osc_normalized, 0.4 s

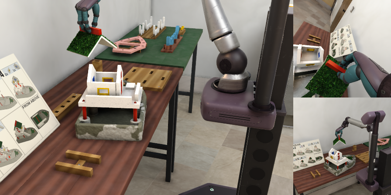R 607 100 351, 0 0 -100, 43 90 0, 9, tips 15 33 124, 24 58 126, 6 58 126, -10 42 56, -22 42 51. Camera 50 1208 635, 25 -87 -43, -96 -29 1

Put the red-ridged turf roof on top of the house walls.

[-0.284, 0.293, 0.212, 0.001, 0.002, 0.446, 1.00, 0.000, 0.000, 0.000, 0.000, 0.000, 0.000, 0.000, 0.000, 0.000, 0.000, 0.000, 0.000, 0.000, 0.000, 0.000]
